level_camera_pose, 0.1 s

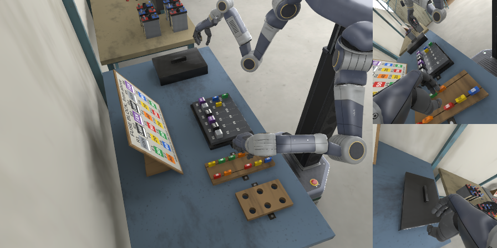R 20 825 1308, 0 100 -1, -96 0 30, 30, tips 15 25 124, 21 69 125, 4 69 125, -12 70 122, -28 72 109. L 163 901 629, -1 100 1, 29 1 -96, 17, tips 15 -31 124, 24 -63 125, 6 -63 125, -10 -40 66, -22 -39 59. Base. Camera 993, -6 75 66, 100 8 0
R505706577500600499404500530030t500500500i500500500m500500500r500500500l500500500 L541725407499600501529501404017t500500500i500500500m500500500r500500500l500500500 B500500500

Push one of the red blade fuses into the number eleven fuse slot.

L542730403499600501529501404016t499499500
